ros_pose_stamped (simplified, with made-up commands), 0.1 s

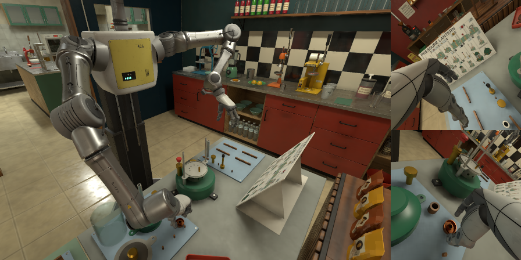R 618 -201 44, 0 0 -100, -25 97 0, 29, tips 13 20 134, 16 82 135, 7 47 80, -11 44 71. L 500 273 253, 0 0 -100, -100 0 0, 89, tips 10 2 135, 25 -101 136, 6 -105 136, -11 -44 72. Base. Camera 980 -506 700, -59 65 -48, 74 67 0
right_pose: {position: {x: 0.6180, y: -0.2010, z: 0.0443}, orientation: {x: -0.124, y: 0.992, z: -0.001, w: 0.000}}
right_gripper: {position: 0.0289}
right_thumb: {thumb_x: 0.0135, thumb_y: 0.0198, thumb_z: 0.1342}
right_index: {index_x: 0.0162, index_y: 0.0822, index_z: 0.1352}
right_middle: {middle_x: 0.0070, middle_y: 0.0474, middle_z: 0.0797}
right_ring: {ring_x: -0.0105, ring_y: 0.0436, ring_z: 0.0712}
left_pose: {position: {x: 0.4999, y: 0.2728, z: 0.2534}, orientation: {x: -0.706, y: 0.708, z: 0.001, w: 0.001}}
left_gripper: {position: 0.0889}
left_thumb: {thumb_x: 0.0099, thumb_y: 0.0021, thumb_z: 0.1349}
left_index: {index_x: 0.0251, index_y: -0.1014, index_z: 0.1359}
left_middle: {middle_x: 0.0064, middle_y: -0.1046, middle_z: 0.1356}
left_ring: {ring_x: -0.0109, ring_y: -0.0436, ring_z: 0.0715}
base: {forward: 0.0000, left: 0.0000, turn_left: 0.000}

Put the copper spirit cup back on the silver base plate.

right_pose: {position: {x: 0.6188, y: -0.2017, z: 0.0309}, orientation: {x: -0.123, y: 0.992, z: -0.001, w: 0.000}}
right_gripper: {position: 0.0290}
right_thumb: {thumb_x: 0.0137, thumb_y: 0.0198, thumb_z: 0.1342}
right_index: {index_x: 0.0158, index_y: 0.0818, index_z: 0.1355}
right_ring: {ring_x: -0.0104, ring_y: 0.0437, ring_z: 0.0704}
left_pose: {position: {x: 0.5178, y: 0.2444, z: 0.2253}, orientation: {x: -0.706, y: 0.708, z: 0.000, w: 0.002}}
left_gripper: {position: 0.0768}
left_thumb: {thumb_x: 0.0109, thumb_y: -0.0011, thumb_z: 0.1344}
left_index: {index_x: 0.0251, index_y: -0.0913, index_z: 0.1359}
left_middle: {middle_x: 0.0064, middle_y: -0.0936, middle_z: 0.1356}
left_ring: {ring_x: -0.0109, ring_y: -0.0435, ring_z: 0.0722}
